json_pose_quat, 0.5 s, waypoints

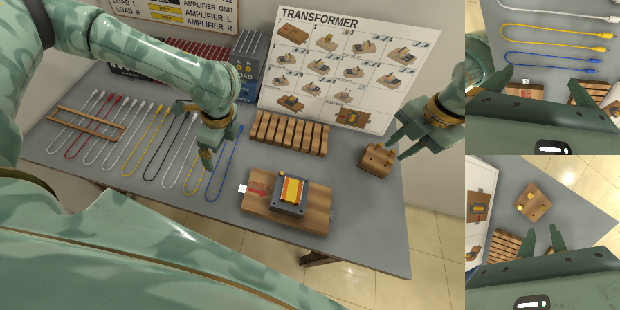R 550 -215 134, 0 2 -100, -66 -76 -1, 30. L 381 185 106, 0 0 -100, 100 1 0, 110. Base. Head 25 60. Camera 127 29 577, 46 22 -86, 43 -90 0
{"right": {"position": [0.550, -0.215, 0.134], "rotation": [0.006, -0.937, 0.350, 0.004], "gripper": 0.030}, "left": {"position": [0.381, 0.185, 0.106], "rotation": [0.001, -0.703, -0.711, -0.002], "gripper": 0.110}, "base": [0.000, 0.000, 0.000], "head": [0.442, 1.039]}

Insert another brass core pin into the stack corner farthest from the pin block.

{"right": {"position": [0.564, -0.236, 0.087], "rotation": [0.003, -0.949, 0.316, -0.001]}, "left": {"rotation": [0.002, -0.702, -0.712, -0.002]}, "head": [0.444, 1.037]}
